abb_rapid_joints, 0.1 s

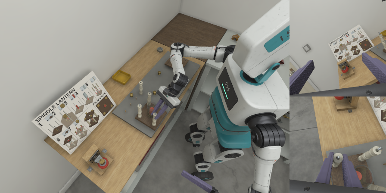R joints 78 23 -77 114 -123 81 52, 480 33 169, 45 33 -83, 58 -81 0, 23. L joints -10 35 58 116 108 -75 114, 418 418 315, 83 -55 -7, -53 -75 -40, 128. Torso joints 396. Base. Camera 553 500 1012, -1 -58 -82, -100 0 2
T_ROB_R: MoveAbsJ [78.2,23.1,-77.1,113.7,-123.4,80.8,52.4], vmax, fine, tool0;
T_ROB_R: g_MoveTo 22.5;
T_ROB_L: MoveAbsJ [-10.3,34.6,57.7,115.9,108.0,-75.4,113.8], vmax, fine, tool0;
T_ROB_L: g_MoveTo 128.0;
Set_torso [396.4];
Set_base [0.0,0.0,0.0];

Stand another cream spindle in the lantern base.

T_ROB_R: MoveAbsJ [77.1,23.2,-77.9,113.7,-124.8,79.9,52.5], vmax, fine, tool0;
T_ROB_R: g_MoveTo 8.4;
Set_base [-0.1,0.0,0.0];
